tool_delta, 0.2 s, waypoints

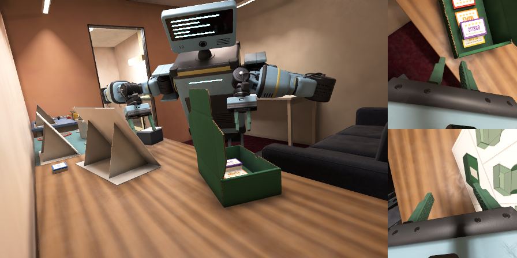R -246 188 983, 28 88 -39, -81 0 -59, 83. L 166 188 817, -11 86 -49, -97 1 23, 30. Base. Camera 321, -2 21 98, 99 11 0

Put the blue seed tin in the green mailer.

R500500500 L500500501500500500500 B497486514
